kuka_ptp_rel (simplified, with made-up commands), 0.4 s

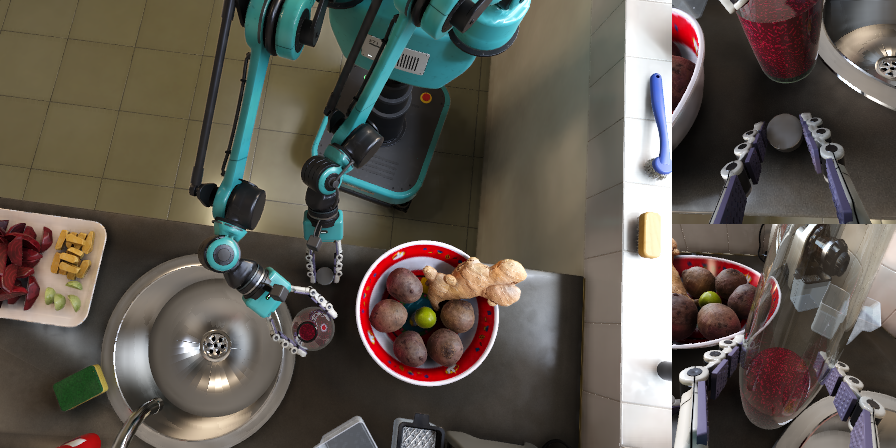R joints -2 72 119 60 71 -80, 829 63 120, 28 84 -47, 95 -32 0, 85. L joints -22 55 151 -35 59 53, 705 34 25, 66 25 -71, 36 -93 0, 40. Torso joints 245. Camera 784 91 1073, -19 -7 -98, -35 94 0

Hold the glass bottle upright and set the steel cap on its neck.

R: GRIP(75.6)
L: PTP_REL {A1 0.25, A2 -5.48, A3 -3.94, A4 -1.07, A5 0.47, A6 1.39}
L: GRIP(31.0)
